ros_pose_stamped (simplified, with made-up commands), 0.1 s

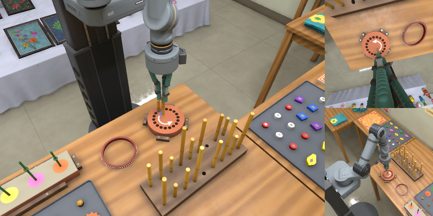R 448 -41 149, 2 0 -100, 42 -91 1, 11. Base. Camera 879 -428 752, -49 44 -75, 67 74 -1
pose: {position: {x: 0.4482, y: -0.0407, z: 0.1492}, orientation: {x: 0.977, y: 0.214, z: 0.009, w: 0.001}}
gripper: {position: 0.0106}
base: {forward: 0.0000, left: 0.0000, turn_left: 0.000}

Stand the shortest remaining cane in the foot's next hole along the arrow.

pose: {position: {x: 0.4173, y: -0.0451, z: 0.1392}, orientation: {x: 0.977, y: 0.214, z: 0.005, w: 0.001}}
gripper: {position: 0.0078}
